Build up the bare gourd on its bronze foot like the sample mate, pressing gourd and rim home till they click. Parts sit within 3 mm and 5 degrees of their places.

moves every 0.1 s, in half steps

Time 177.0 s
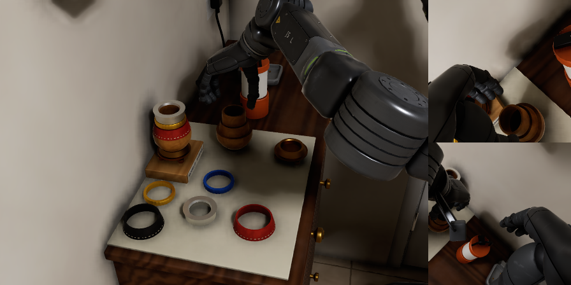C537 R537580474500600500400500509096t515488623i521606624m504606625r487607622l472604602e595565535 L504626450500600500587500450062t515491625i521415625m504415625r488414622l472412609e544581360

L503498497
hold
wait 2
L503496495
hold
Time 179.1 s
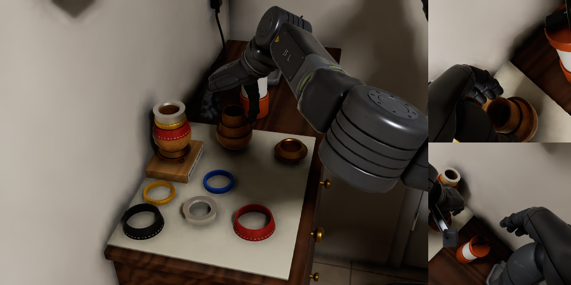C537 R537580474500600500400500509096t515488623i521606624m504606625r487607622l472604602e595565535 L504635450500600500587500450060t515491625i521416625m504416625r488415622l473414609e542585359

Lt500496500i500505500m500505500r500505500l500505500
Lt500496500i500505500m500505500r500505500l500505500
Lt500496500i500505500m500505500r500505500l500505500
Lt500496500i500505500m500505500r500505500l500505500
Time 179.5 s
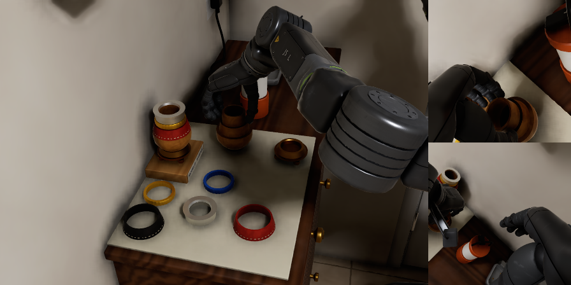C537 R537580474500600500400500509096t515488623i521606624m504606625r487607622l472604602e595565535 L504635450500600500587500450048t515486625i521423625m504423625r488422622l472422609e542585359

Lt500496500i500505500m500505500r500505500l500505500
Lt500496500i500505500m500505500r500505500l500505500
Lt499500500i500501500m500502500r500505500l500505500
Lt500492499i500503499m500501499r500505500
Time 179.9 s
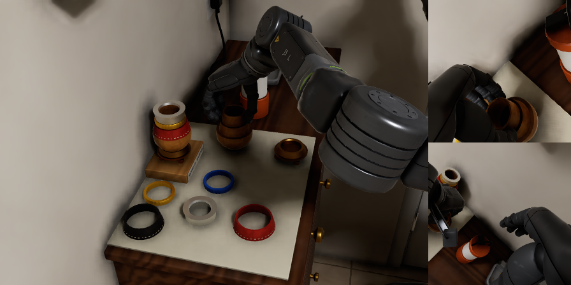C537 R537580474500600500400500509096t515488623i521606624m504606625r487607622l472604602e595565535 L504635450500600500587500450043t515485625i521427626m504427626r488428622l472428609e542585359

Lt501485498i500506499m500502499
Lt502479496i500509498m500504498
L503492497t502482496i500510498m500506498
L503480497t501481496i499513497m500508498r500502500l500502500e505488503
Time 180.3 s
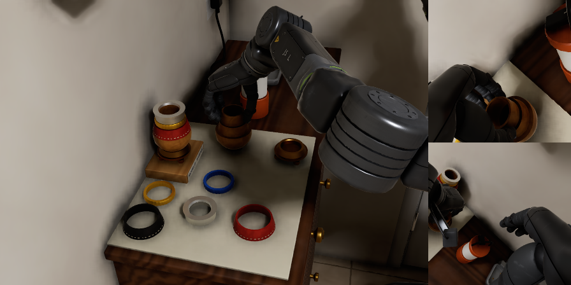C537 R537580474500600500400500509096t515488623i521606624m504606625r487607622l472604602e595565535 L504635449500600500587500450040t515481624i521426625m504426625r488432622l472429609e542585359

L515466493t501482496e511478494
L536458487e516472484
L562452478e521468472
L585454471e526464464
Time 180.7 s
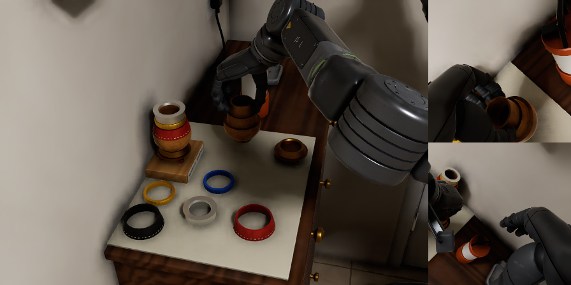C537 R537580474500600500400500509096t515488623i521606624m504606625r487607622l472604602e595565535 L510628448500600500587500450040t515481624i521427625m504427625r488433622l472431609e545580356

L595460468e528464464
L596472465e526470464
L579486471e520480471
L557502480e513488481
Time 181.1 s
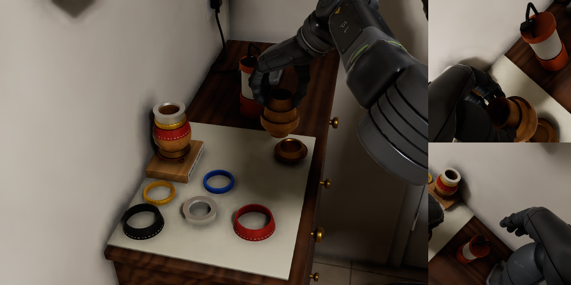C537 R537580473500600500400500509096t515488623i521606624m504606625r487607622l472604602e595565535 L528622442499600500587501450040t515481624i521427625m504427625r488433622l472431609e550573349

L532512490
hold
hold
hold
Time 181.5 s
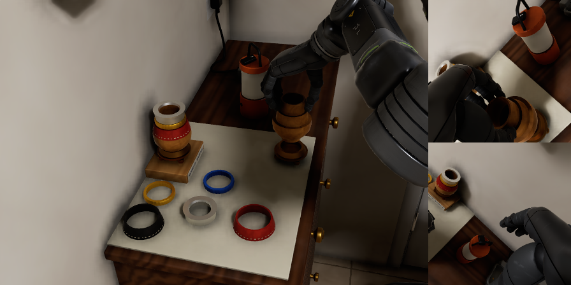C537 R537580474500600500400500509096t515488623i521606624m504606625r487607622l472604602e595565535 L532624440500600500587500450040t515481624i521427625m504427625r488433622l472431609e551573348

hold
L503512497
L505526496
L505532496
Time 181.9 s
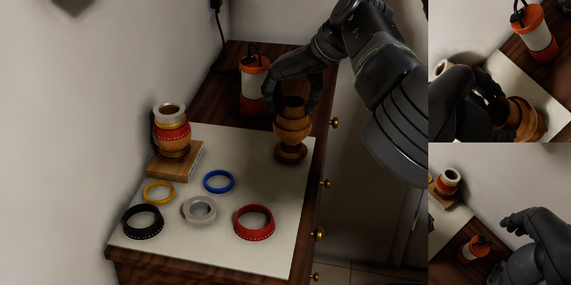C537 R537580474500600500400500509096t515488623i521606624m504606625r487607622l472604602e595565535 L532626440500600500587500450040t515481624i521427625m504427625r488433622l472431609e550574348

L501524497
L501518497
L502514499
L504510499
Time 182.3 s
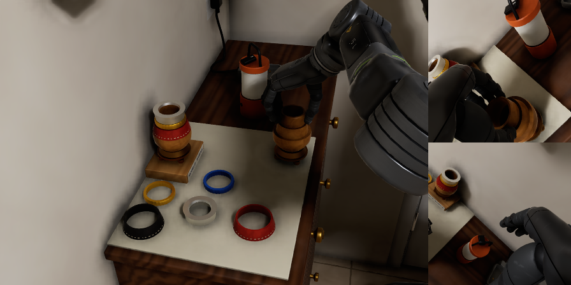C537 R537580474500600500400500509096t515488623i521606624m504606625r487607622l472604602e595565535 L532631440500600500587500450040t515481624i521427625m504427625r488433622l472431609e549576348

hold
hold
hold
L501508497
L501516497
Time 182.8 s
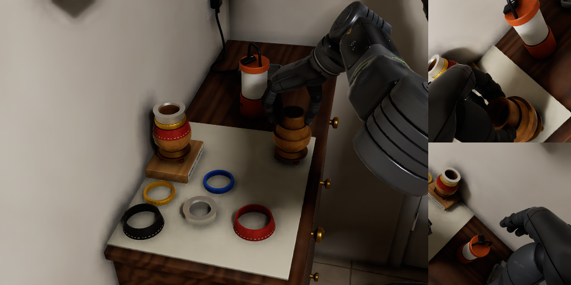C537 R537580474500600500400500509096t515488623i521606624m504606625r487607622l472604602e595565535 L532631440500600500587501450040t515482624i521427625m504427625r488433622l472431609e549576348

L501524497
L503530497
L503536497t501480496i500511498m500506499
L503540497
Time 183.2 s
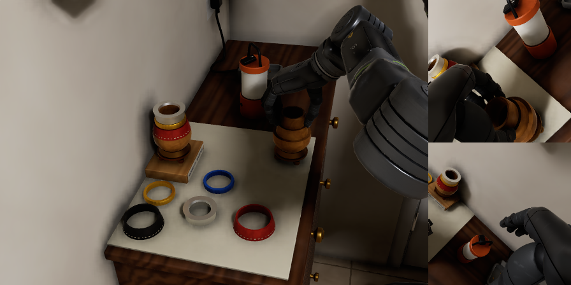C537 R537580473500600500400500509096t515488623i521606624m504606625r487607622l472604602e595565535 L532632440498600501587502450040t514482624i521428625m504428623r488433622l472431609e548577348

L503540497
hold
L503530497
L503518497
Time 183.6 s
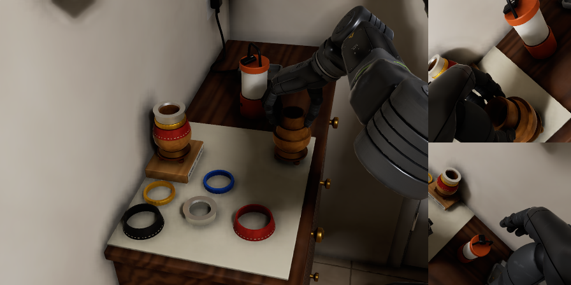C537 R537580473500600500400500509096t515488623i521606624m504606625r487607622l472604602e595565535 L532632440498600501587503450040t514482624i521428625m503427623r488433622l472431609e548577348

L503508497e503496501
L503500497e504494499
L503498497e502496499
hold
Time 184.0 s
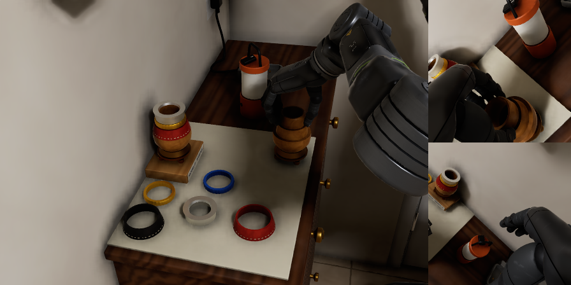C537 R537580474500600500400500509096t515488623i521606624m504606625r487607622l472604602e595565535 L532632440499600500587501450040t514482624i521427625m503427624r488433622l472431609e549576349

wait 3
Lt501490499i500506499m500503500
Lt500500499i500501500m500501500
Lt500501500i500499500m500499500r500499500l500499500
Lt500501500i500498500m500498500r500498500l500498500
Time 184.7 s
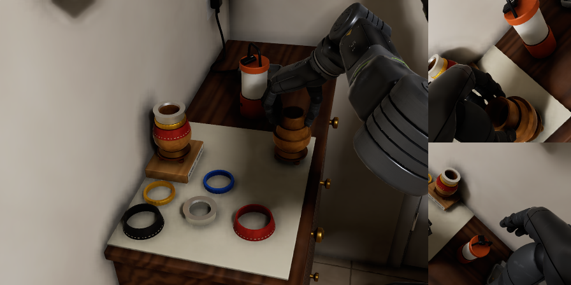C537 R537580474500600500400500509096t515488623i521606624m504606625r487607622l472604602e595565535 L532632440499600500587501450042t514483624i521426625m503427624r488433622l472431609e549576348

Lt500501500i500498500m500497500r500497500l500497500
Lt500502500i500497500m500497501r500496500l500496500
Lt500507500i500492500m500490501r500487500l500487500
Lt501512500i500487500m501482501r500481500l500480499
Lt501515500i500484500m501475500r500482501l500480497
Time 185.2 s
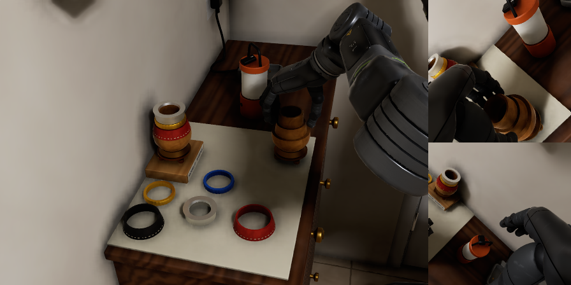C537 R537580474500600500400500509096t515488623i521606624m504606625r487607622l472604602e595565535 L532632440500600500587500450059t514490624i521417625m504416625r488419622l472416610e549576349

Li500489500m501486500r500486500
Lt500505500m500497500
Lm500503500r500496499l500499500
L501486497m500503500
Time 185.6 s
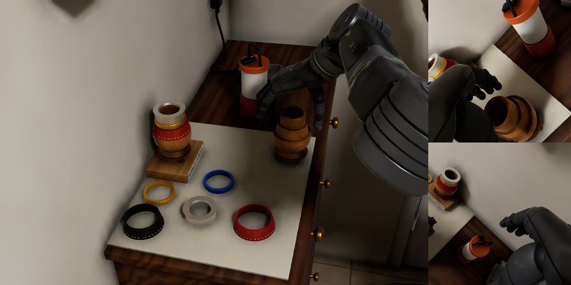C537 R537580474500600500400500509096t515488623i521606624m504606625r487607622l472604602e595565535 L532632440500600500587500450081t515501624i521406625m504404625r488406622l472404607e549576349

L501466497
L497440490500494500500
L493418479500482500500
L484424455500474500500e532466475
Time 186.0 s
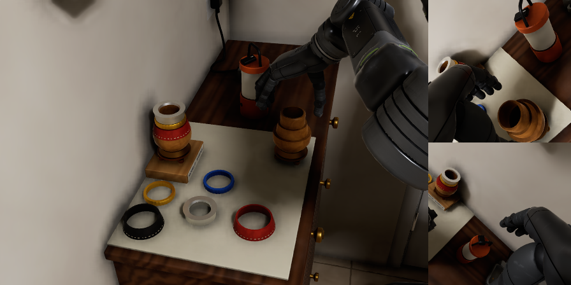C537 R537580474500600500400500509096t515488623i521606624m504606625r487607622l472604602e595565535 L531622439500600500589500455080t515501624i521406625m504405625r488405622l472405607e552573348

L471452427500470500500e529484453
L458490406500468500500e524504436
L454518399500468500500e516522432
L456534401500470500500e515528434
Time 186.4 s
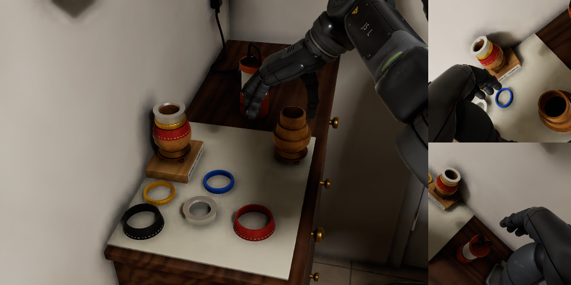C537 R537580474500600500400500509096t515488623i521606624m504606625r487607622l472604602e595565535 L524618423500600500597500474080t515501624i521406625m504405625r488405622l472405607e557572337

L459546404500470500500e513532441
L462552411500470500500
L463560415498470501500
L467566422498468501500
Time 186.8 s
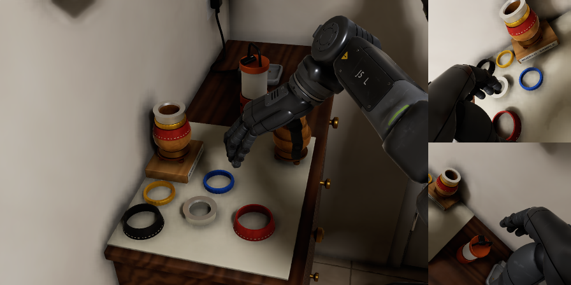C537 R537580473500600500400500509096t515488623i521606624m504606625r487607622l472604602e595565535 L516628405500600500600500494080t515501624i521406625m504405625r488405622l472405607e559579326

L471568434498468501500
L479562452501472502500
L489548472501478502500e495514497
L496530487500484500500
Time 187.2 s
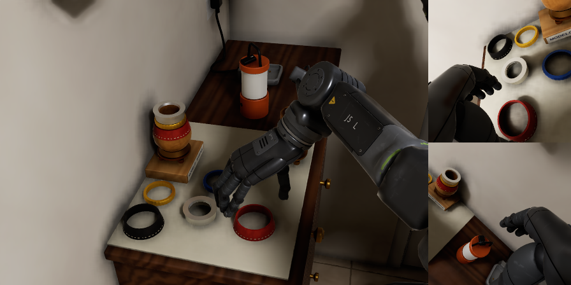C537 R537580473500600500400500509096t515488623i521606624m504606625r487607622l472604602e595565535 L511641394500600501599500514080t515501624i521406625m504405625r488405622l472405607e558585321

L501512496
L502502499
hold
hold
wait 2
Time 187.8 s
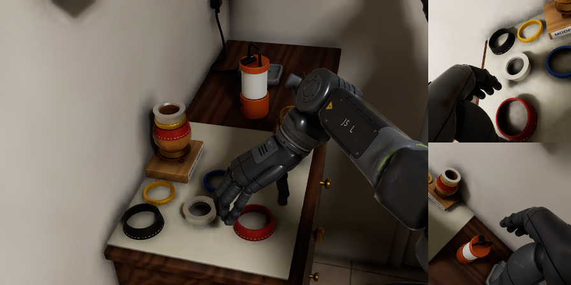C537 R537580473500600500400500509096t515488623i521606624m504606625r487607622l472604602e595565535 L511643394500600500599500517080t515501624i521406625m504405625r488405622l472405607e558585322

L503498501
hold
L503498501
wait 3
L500512500
L500528500
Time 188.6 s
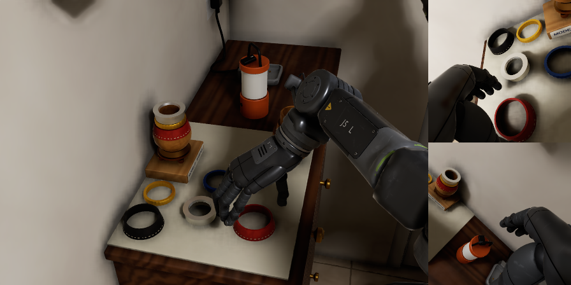C537 R537580473500600500400500509096t515488623i521606624m504606625r487607622l472604602e595565535 L511643394500600500599500517080t515501624i521406625m504405625r488405622l472405607e557585322

L502538499
L503534501
L503524501
L502514499
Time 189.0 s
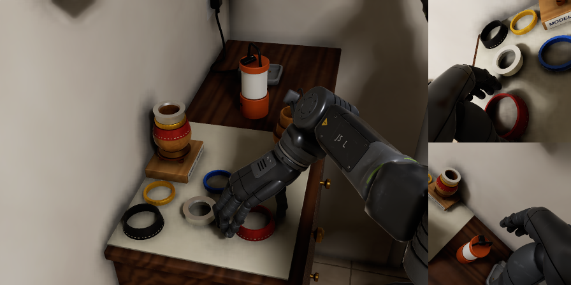C537 R537580473500600500400500509096t515488623i521606624m504606625r487607622l472604602e595565535 L510651394500600500599500517080t515501624i521406625m504405625r488405622l472405607e556588323

L502506499
hold
L502498499
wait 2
Lt500494500i500505500m500505500r500505500l500504502
hold
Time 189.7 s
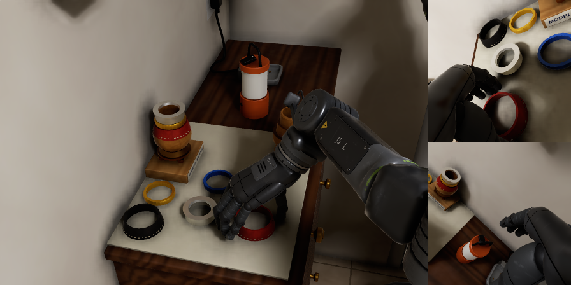C537 R537580473500600500400500509096t515488623i521606624m504606625r487607622l472604602e595565535 L511651394500600500599500517080t515500624i521406625m504405625r488405622l472405607e555589323

Lt500495500i500505500m500505500r500505500l500504501
Lt500495500i500505500m500505500r500505500l501505501
Lt500495500i500505500m500505500r500505500l500507501
Lt500495500i500505500m500505500r500505500l500507500
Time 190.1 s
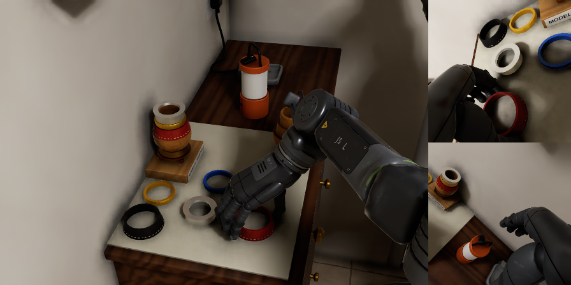C537 R537580473500600500400500509096t515488623i521606624m504606625r487607622l472604602e595565535 L511651394500600500599500517065t515493624i521414625m504413625r488413621l473413609e555589323

Lt500501500i500499500m500505500r500505500l500505500
Lt500494500i500503500m500501500r500504500l500501500
Lt500486500i500506500m500501500
Lt501479499i500509500m500503500
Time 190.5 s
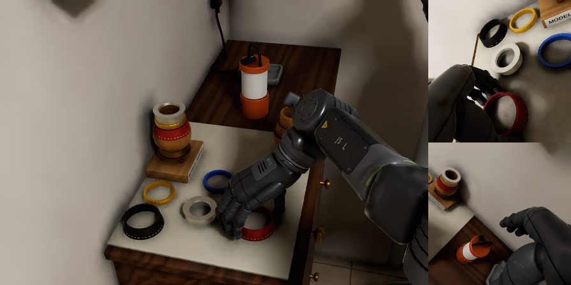C537 R537580473500600500400500509096t515488623i521606624m504606625r487607622l472604602e595565535 L511651394500600500599500517063t515492624i521414625m504414625r488418621l472417609e555589323

L502492499t501482499m500505500
L502484499t501483498i499511499m500507499r500501500l500501500
L504466507501504502500
L512448519500512500500e510472505
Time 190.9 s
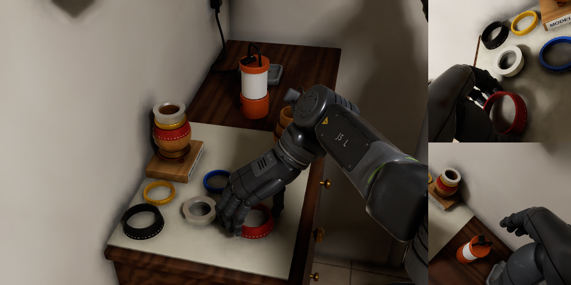C537 R537580473500600500400500509096t515488623i521606624m504606625r487607622l472604602e595565535 L511650394500600500599500517061t515490625i521414625m504414625r488419622l472418609e556588322

L520430538500520500500
L529422558500524500500t501483498i500511499m500508499r500503500l500502500
L536424573500524500500
L538428580500524500500
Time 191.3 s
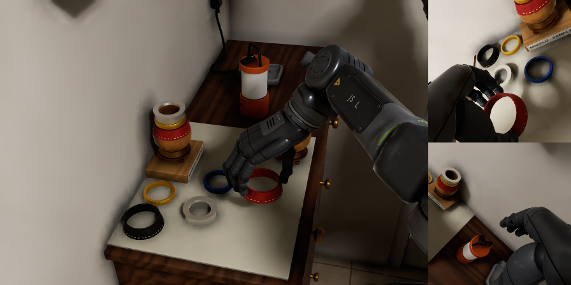C537 R537580473500600500400500509096t515488623i521606624m504606625r487607622l472604602e595565535 L515635405500600500600500502058t515489624i521416625m504415625r488421622l472420609e557581327

L540432582500522500500e495456556
L542438585500522500500e496454560
L545444589500522500500e495460563
L546452592500524500500e493466565
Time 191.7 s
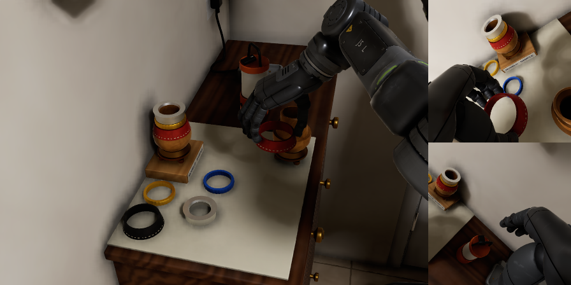C537 R537580473500600500400500509096t515488623i521606624m504606625r487607622l472604602e595565535 L523622422500600500599500486058t515489624i521416625m504415625r488422622l472420609e555572339

L545468589500524500500
L541486584500524500500
L533508565502520499500
L521524540502518499500
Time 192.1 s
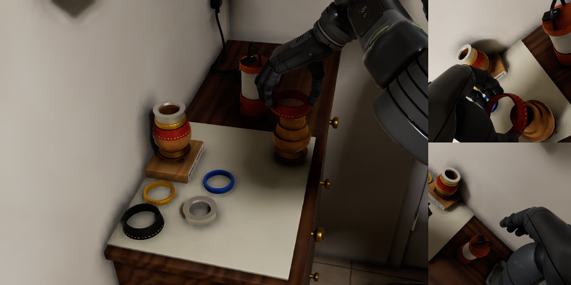C537 R537580474500600500400500509096t515488623i521606624m504606625r487607622l472604602e595565535 L530619437500600499596500472058t515489624i521416625m504415625r488422622l472420609e553569351

L509524514503512501500
L504514501
hold
hold
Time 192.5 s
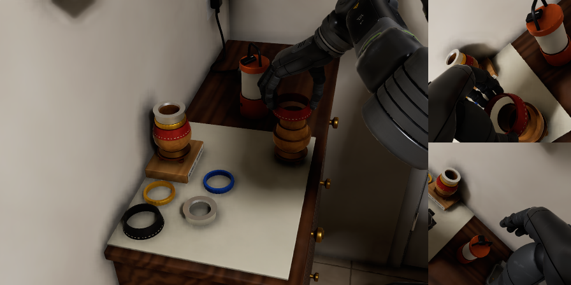C537 R537580473500600500400500509096t515488623i521606624m504606625r487607622l472604602e595565535 L532623440500600500594500466058t515489624i521416625m504415625r488422622l472420609e552571352

hold
hold
hold
L501498496
hold
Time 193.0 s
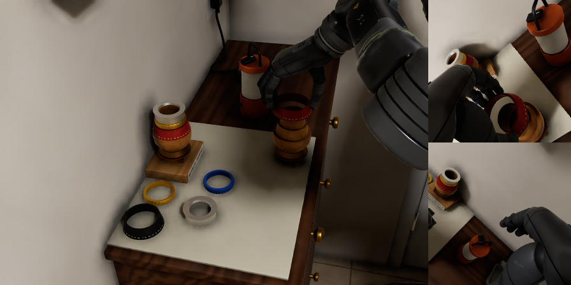C537 R537580474500600500400500509096t515488623i521606624m504606625r487607622l472604602e595565535 L532623440500600500594500466058t515489624i521416625m504415625r488422622l472420609e552571352

hold
hold
L504510501497500499500
L507522502497500497500
L504538501e492508509
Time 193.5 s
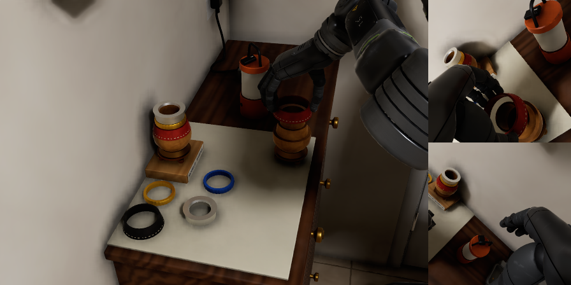C537 R537580474500600500400500509096t515488623i521606624m504606625r487607622l472604602e595565535 L532625441501600499594499466058t515489624i521416625m504415625r488422622l472420609e551571353

L504546499499500498500
L503542497
L503532497
L502520499
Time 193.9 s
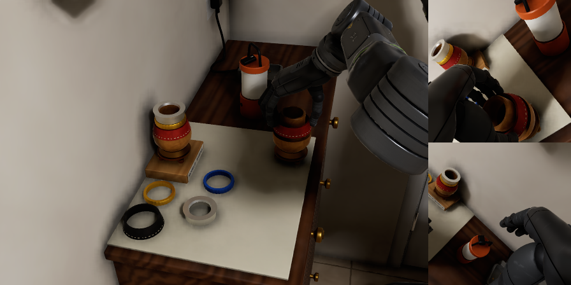C537 R537580474500600500400500509096t515488623i521606624m504606625r487607622l472604602e595565535 L532633440502600499594498466058t515489624i521416625m504415625r488422622l472420609e549574354

L502514499
hold
Lt500482498i499510500m501507499
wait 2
Lt500491500i500505500m500504500
Lt501500500i500500499m499500500
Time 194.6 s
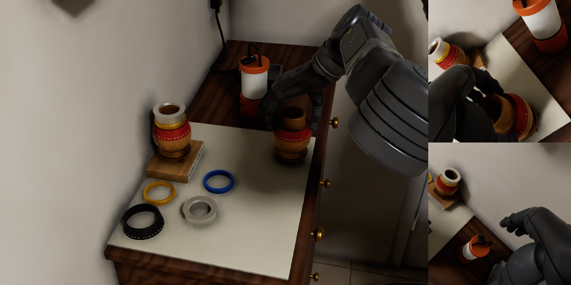C537 R537580474500600500400500509096t515488623i521606624m504606625r487607622l472604602e595565535 L532635441502600499594498466060t515490625i521416625m504415625r488422622l472420609e548575354

Lt500501500i500499500m500499500r500499500l500499500
Lt500501500i500498500m500498500r500498500l500498500
Lt500501500i500498500m500498500r500497500l500497500
Lt500502500i500497500m500497500r500496500l500496500
Lt500510500i500493500m500492500r500487500l500491499
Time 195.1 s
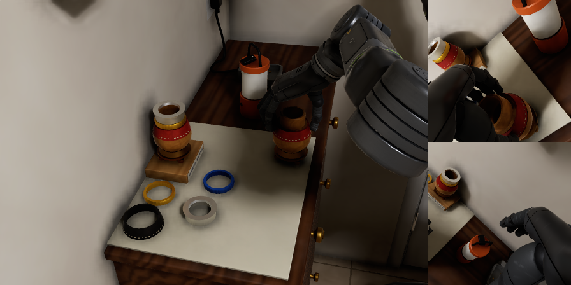C537 R537580474500600500400500509096t515488623i521606624m504606625r487607622l472604602e595565535 L532635441502600499594498466063t515492624i521414625m504413625r488419622l472417609e548575354

Li500492500r500486500l501490498
Lm500496500r500490500
Lt500502500i500498500
L503486497l500498499
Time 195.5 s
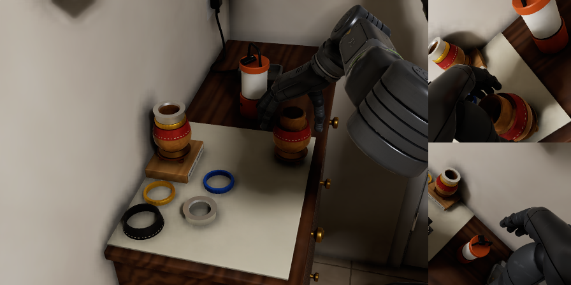C537 R537580474500600500400500509096t515488623i521606624m504606625r487607622l472604602e595565535 L532635441502600499594498466080t515501625i521406625m504406625r488406622l473407608e548575354

L503466497
L499440496
L491418492l499498500e520474485
L472422477497498499500e521478479
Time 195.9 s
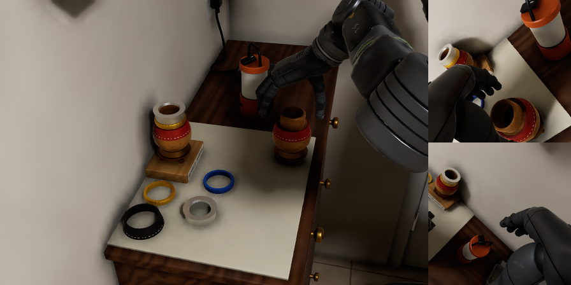C537 R537580474500600500400500509096t515488623i521606624m504606625r487607622l472604602e595565535 L532626440502600499594498466080t515501625i521406625m504406625r488405622l473405607e551572353

L443446459493496498500
L422480445489494497500
L412502440488494495500
L412516442488494495500
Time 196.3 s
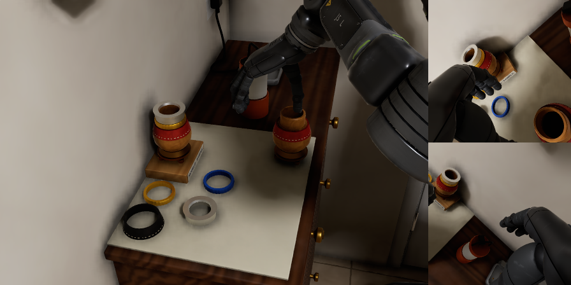C537 R537580474500600500400500509096t515488623i521606624m504606625r487607622l472604602e595565535 L518619431504600493595494469080t515501625i521406625m504406625r488405622l472404607e551573348

L414526446487494498500e488524489
L415532449487494500500e487522498
L415538451487494498500e484524503
L414544454487494498500e480530509
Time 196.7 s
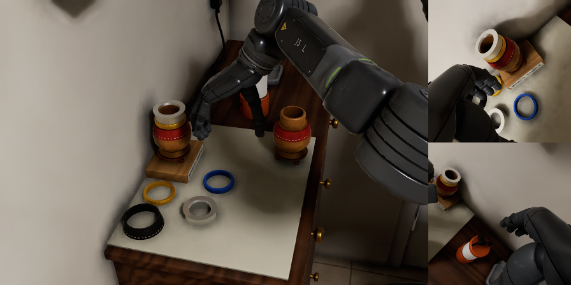C537 R537580473500600500400500509096t515488623i521606624m504606625r487607622l472604602e595565535 L501625420507599484596489474080t515501625i521406625m504406625r488405622l472404607e549578347

L413550458487492498500e478534515
L420552466489492497500e476534524
L430554476489494497500e475534533
L444548488489496499500e479526538
